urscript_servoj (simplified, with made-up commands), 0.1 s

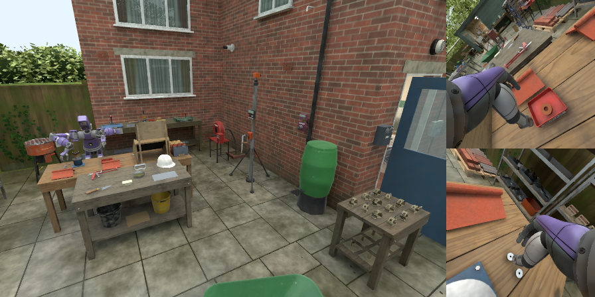R joints 144 46 -122 108 66 -88 120, 551 -271 883, 0 -1 -100, 54 -84 1, 28, tips 15 26 124, 24 70 125, 6 69 125, -10 40 66. L joints 138 66 -87 127 69 -85 60, 495 231 1004, 3 9 -100, -100 -1 -3, 49, tips 15 -3 124, 15 -90 125, 6 -44 74, -10 -40 66. Torso joints 335. Base. Camera 4045 543 2097, -85 40 -34, 42 91 1
right: servoj([2.5188, 0.7983, -2.1363, 1.8794, 1.1560, -1.5321, 2.0978])
right: rq_move(179)
right: set_thumb([0.015, 0.026, 0.124])
right: set_index([0.024, 0.070, 0.125])
right: set_middle([0.006, 0.069, 0.125])
right: set_ring([-0.010, 0.040, 0.066])
left: servoj([2.4036, 1.1534, -1.5162, 2.2219, 1.2020, -1.4840, 1.0452])
left: rq_move(124)
left: set_thumb([0.015, -0.003, 0.124])
left: set_index([0.015, -0.090, 0.125])
left: set_middle([0.006, -0.044, 0.074])
left: set_ring([-0.010, -0.040, 0.066])
set_torso([0.335])
set_base([0.000, 0.000, 0.0000])

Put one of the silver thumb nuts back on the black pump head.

right: servoj([2.4342, 0.8891, -2.1594, 1.9091, 1.0102, -1.4335, 2.0407])
right: rq_move(167)
right: set_thumb([0.015, 0.022, 0.124])
right: set_index([0.024, 0.071, 0.125])
right: set_middle([0.006, 0.070, 0.125])
right: set_ring([-0.010, 0.040, 0.067])
left: servoj([2.4043, 1.1529, -1.5160, 2.2209, 1.2026, -1.4850, 1.0445])
left: set_index([0.015, -0.091, 0.125])
